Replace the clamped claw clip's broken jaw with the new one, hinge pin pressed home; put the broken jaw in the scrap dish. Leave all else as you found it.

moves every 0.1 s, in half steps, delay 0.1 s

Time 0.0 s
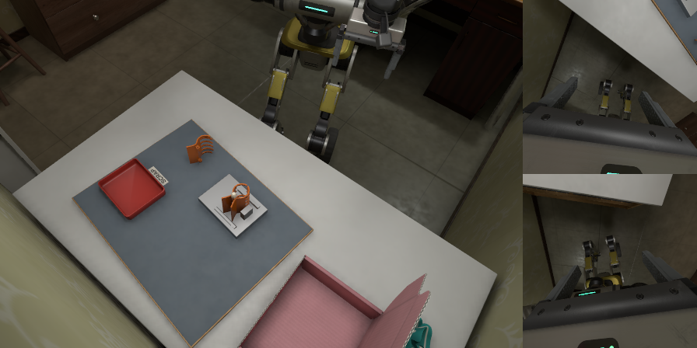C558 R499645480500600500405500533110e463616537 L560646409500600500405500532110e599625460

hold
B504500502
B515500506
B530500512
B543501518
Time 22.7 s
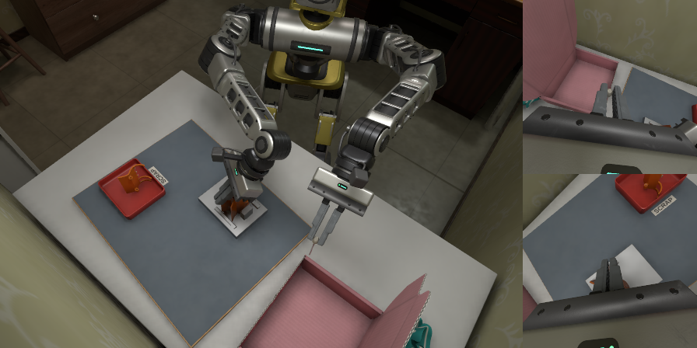C558 R479696349445582484471500596002e479652424 L528664311458557430414500551011e596643406

hold
hold
hold
R498500501500500500514
hold
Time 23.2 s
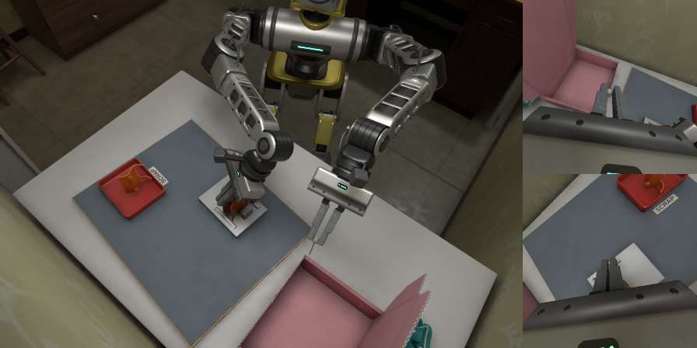C558 R479696348445582483471500596002e480652423 L528664312458557430414500551011e596643406

hold
hold
R506492501
R515476504
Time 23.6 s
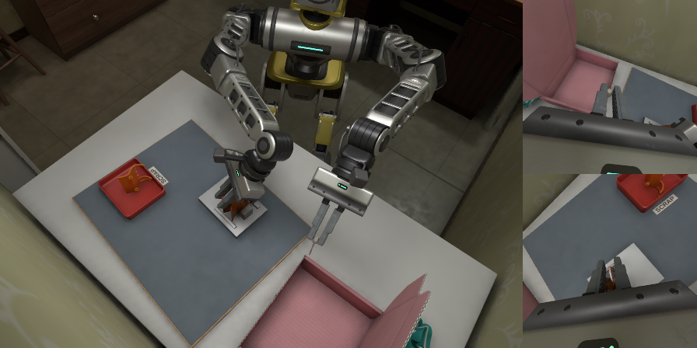C558 R479696349445582483471500596016e480652423 L528664312458557430414500551011e596643406

R524460510
R530452515
R516458530500500500524
R488476553
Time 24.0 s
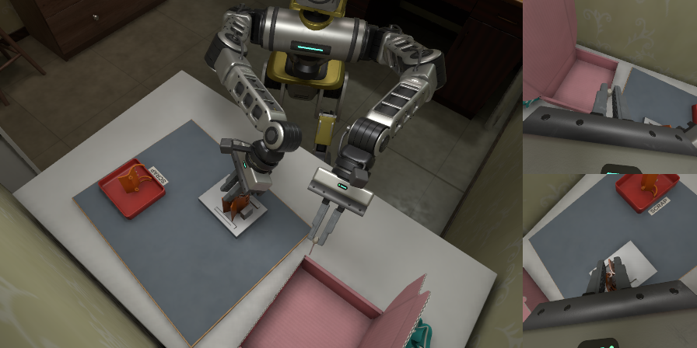C558 R484688351445582483471500596016e483649424 L528664312458557430414500551011e596643406

R463490573
R456496583
R454498587 L491500509500502500500
R454498587 L476500522500506500500
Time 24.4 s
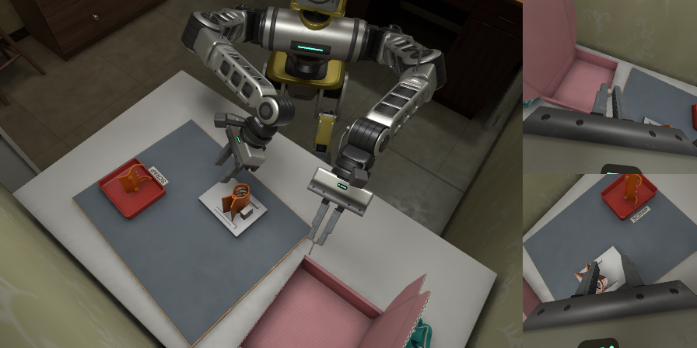C558 R478685365445582483471500596040e466640433 L528664312458557430414500551011e596643406

R453498585e425480563 L458500537500510500500
R451500586 L441500552500514500500
R455500581 L430500564500518500500
R461500572 L424500569501520502500
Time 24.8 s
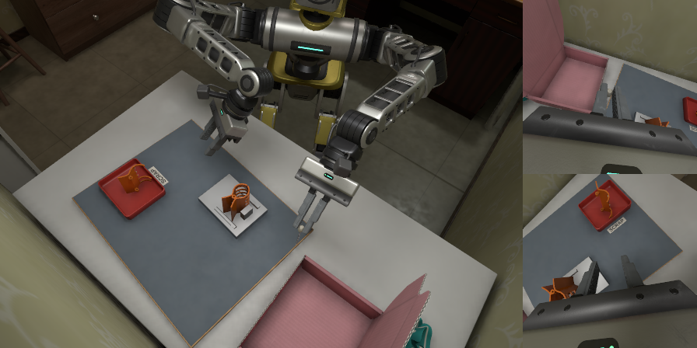C558 R468684384445582483470500595040e449636446 L520664319453557433418501557011e596641407

R469500559 L422500570501520502500
R477500541e472496537 L421502571500520500500e478486511
R486500525e489490525 L425502571500520500500e475486510
L432500563500520500500e476492507
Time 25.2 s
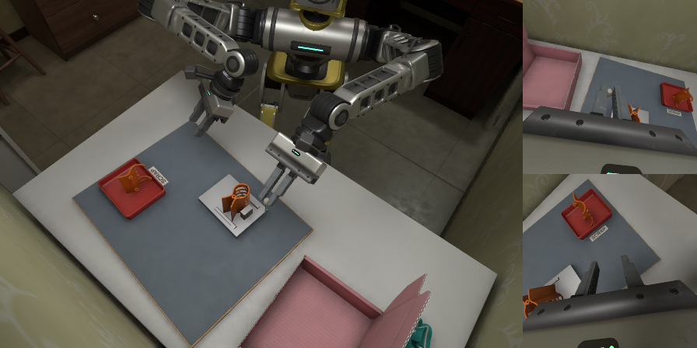C558 R461684396445582483471500596040e440636456 L503664335444557441428500569011e592638409

L442502553500516500500
L458506537500510500500
L473510527500506500500
L480516519
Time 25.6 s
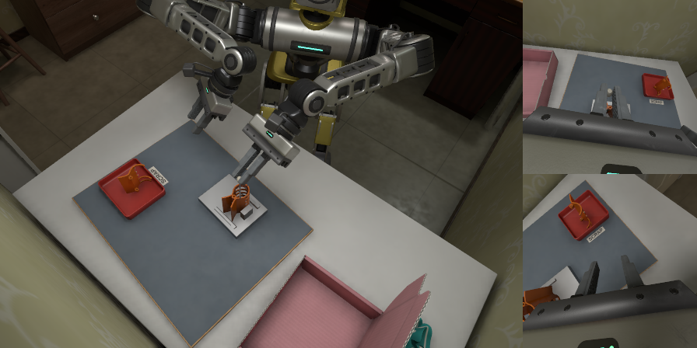C558 R460684398445582484471500596040e439635457 L490665346437557447436500577011e587636411

L485514513
L493508505
hold
hold
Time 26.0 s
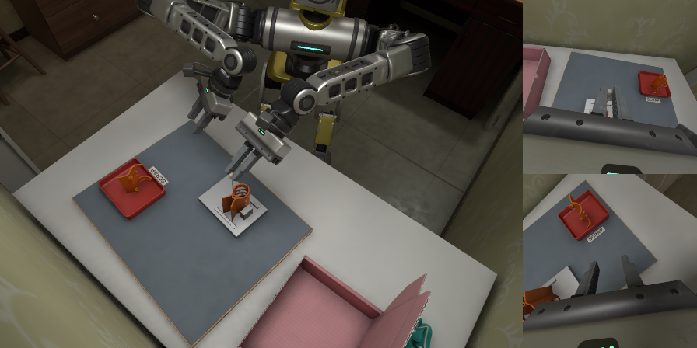C558 R461684398445582484471500596040e439635457 L487667349437557448437500578011e586636411

hold
L503508500
L503518500
L500522500
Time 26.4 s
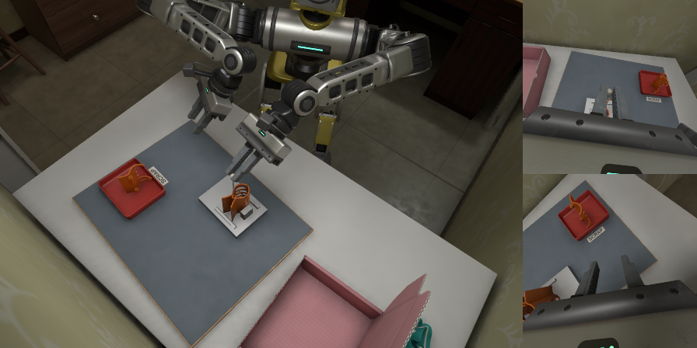C558 R461684398445582484471500596040e439635457 L487669349437557448437500578011e586636411

L500522500
L500526500
L502530499
L500536500
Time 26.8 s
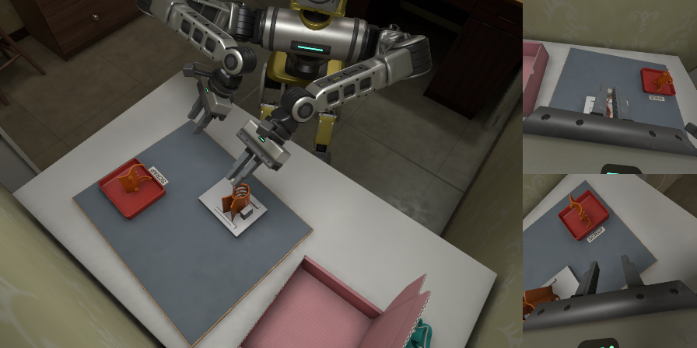C558 R461684398445582484471500596040e439635457 L487674349437557448437500577011e586637411

L500540500
L500540500
L500542500
L500542500
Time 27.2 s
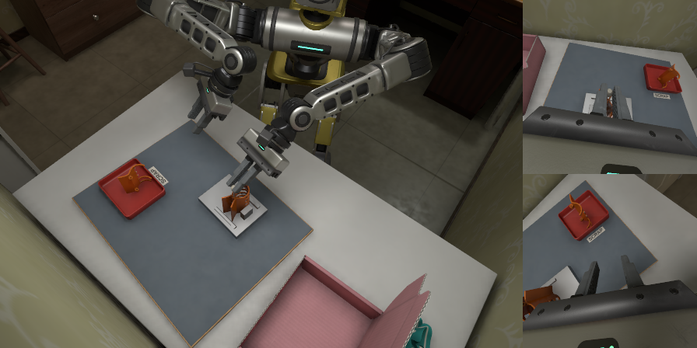C558 R461684398445582483471500596040e439635457 L487681349436556448437500578011e586638410

L500538500e491504501
L500534500e491504501
L500532500e492504499
L500532500e492504499
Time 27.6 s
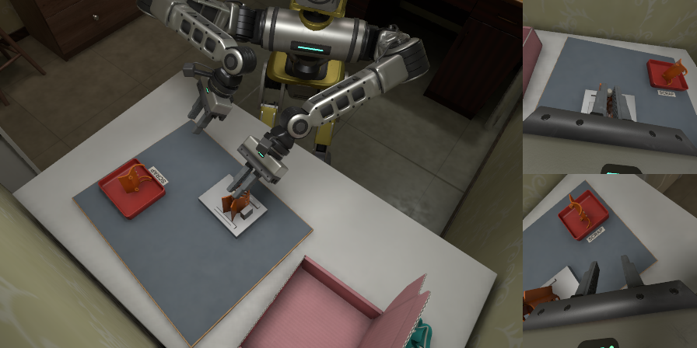C558 R461684398445582484471500596040e439636457 L487688349436556448437500578011e585639410

L500530500e492504499
Le494506499
hold
L500514500
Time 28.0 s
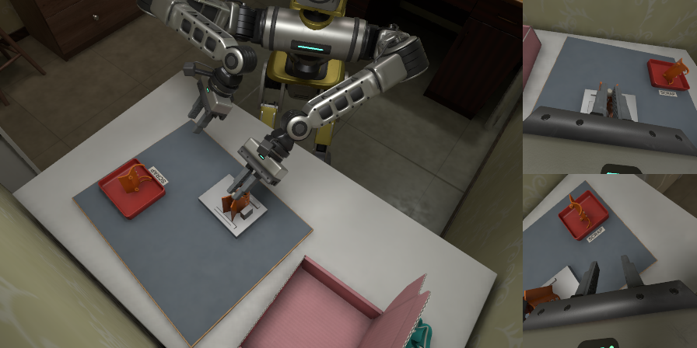C558 R461684398445582483471500596040e439635457 L487689349435555447437500578011e584639410

L500504500
L500502500
hold
hold
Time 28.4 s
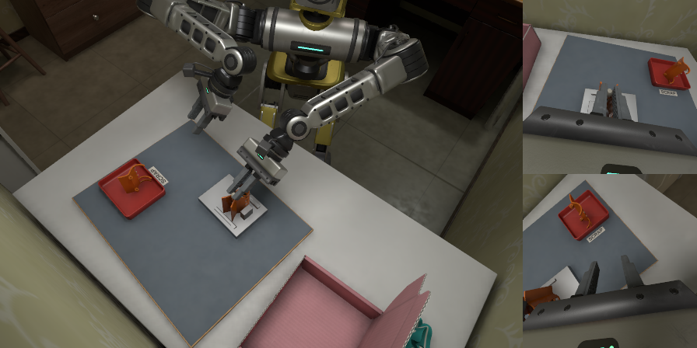C558 R461684398445582484471500596040e439636457 L487689349436557448437500578011e584639410

L500502500502500499523
hold
hold
hold
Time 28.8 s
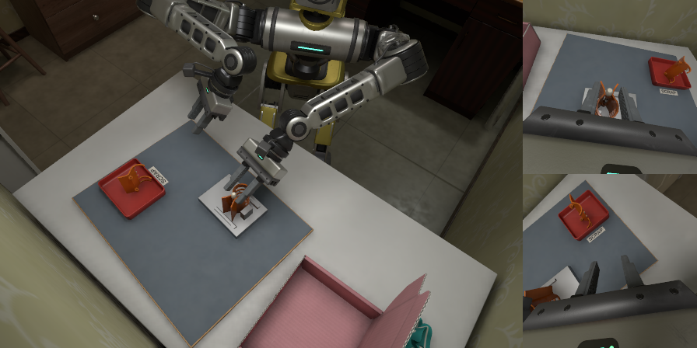C558 R461684398445582484471500596040e440636457 L487689349437558448437500578034e584640409

L505490504
L511478509
L519466513
L526460516
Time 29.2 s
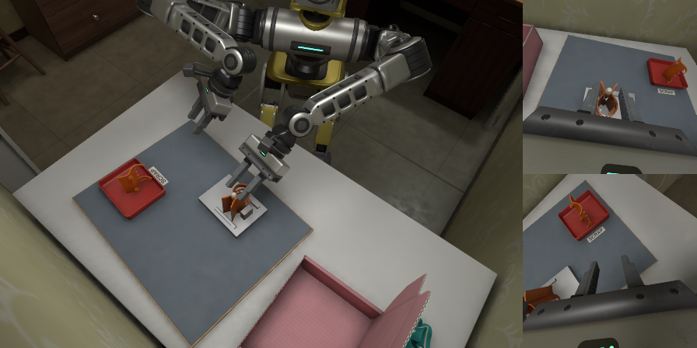C558 R461684398445582484471500596040e439635457 L489686351437557448437500578034e586638410

L536452516
L545446515
L548446512e552474517
L544450510
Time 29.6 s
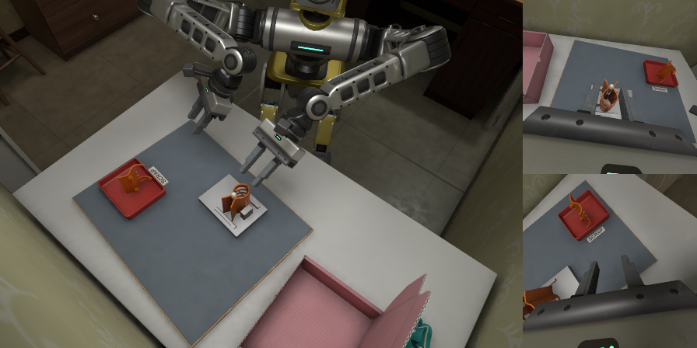C558 R461684398445582484471500596040e439636457 L497675354437557448437500577034e595633413

L536460509
L526472506
L515482504
L507494503
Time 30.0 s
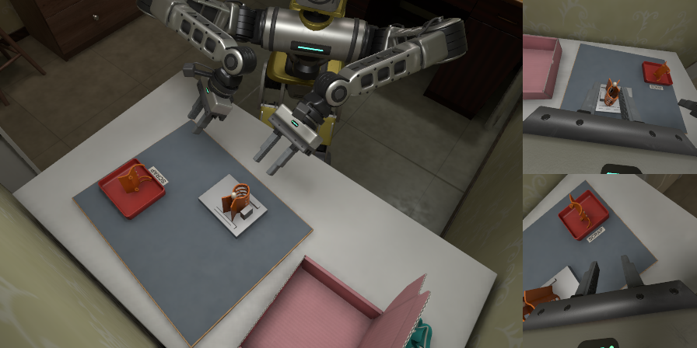C558 R461684398445582484471500596040e439636457 L504667356437557448437500578034e603630415

hold
hold
hold
hold
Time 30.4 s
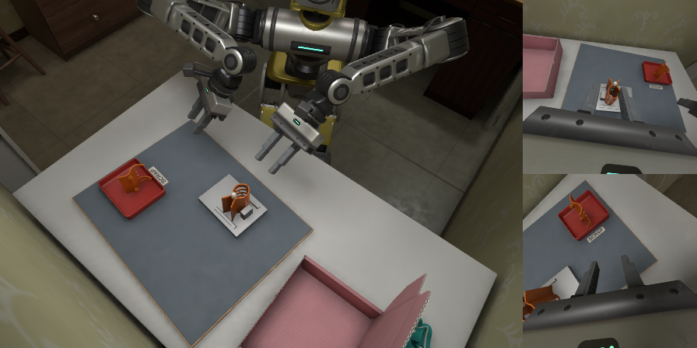C558 R461684398445582484471500596040e439636457 L505667356437558448437500578034e604629416

hold
hold
hold
hold
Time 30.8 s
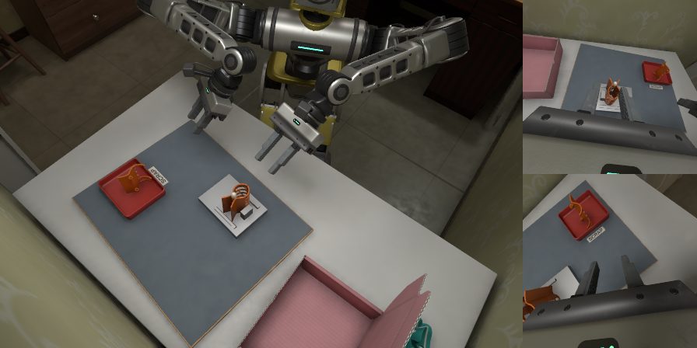C558 R461684398445582484471500596040e439636457 L505667356437558448437500578034e604629416

done
